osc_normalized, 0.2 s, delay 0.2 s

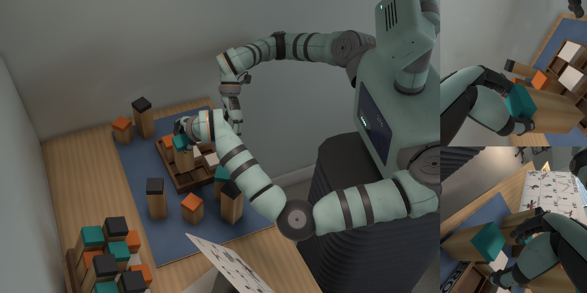R 444 -193 155, 30 5 -95, -18 98 -1, 58, tips 13 4 105, 18 75 105, 4 74 106. L 585 -118 220, 32 -5 -95, -21 97 -12, 39, tips 13 -13 105, 19 -64 105, 4 -65 106. Base. Camera 641 716 1144, -12 -65 -75, -98 18 1

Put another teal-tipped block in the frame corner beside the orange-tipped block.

[-0.013, 0.013, -0.006, 0.000, 0.000, 0.000, -0.44, 0.000, 0.000, 0.000, 0.000, 0.000, 0.000, 0.000, 0.000, 0.000, 0.004, -0.005, -0.023, 0.003, 0.004, 0.006, 0.40, 0.000, 0.000, 0.000, 0.000, 0.000, 0.000, 0.000, 0.000, 0.000, 0.000, 0.000, 0.000]
